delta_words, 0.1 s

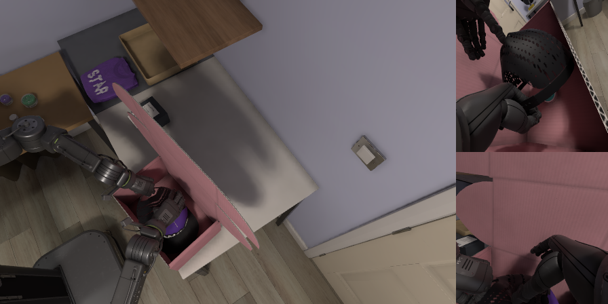R -204 945 250, -23 80 55, 75 -22 62, 75, tips 13 -4 105, 17 81 107, 3 85 106, -11 85 102, -24 85 88. L -296 1057 308, -6 99 13, -96 -9 26, 0, tips 12 -35 103, 19 -38 104, 5 -37 104, -8 -36 46, -18 -35 42. Base. Camera 1169, 0 91 41, 100 0 0

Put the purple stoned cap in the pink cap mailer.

R right 4 up 6 near 3 tipaway 0 open 3t501497500i500503498m500500500r500500499l500500500 L right 0 tipaway 0 open 1t500501500i501501500m499500500r500499500l500499499 B500500500
